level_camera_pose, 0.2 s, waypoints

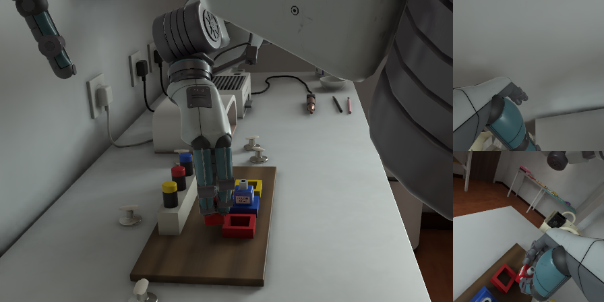R -33 330 686, 0 100 -4, 9 -4 -100, 25, tips 22 35 153, 33 81 154, 9 80 154. L -245 99 523, 0 100 0, 97 0 23, 119, tips 22 14 152, 30 -130 154, 6 -130 154. Camera 408, -2 35 93, 100 4 0
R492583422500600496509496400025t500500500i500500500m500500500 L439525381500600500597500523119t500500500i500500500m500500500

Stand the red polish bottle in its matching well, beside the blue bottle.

R501583425498600496487496401010t501513496i499493498m500492497
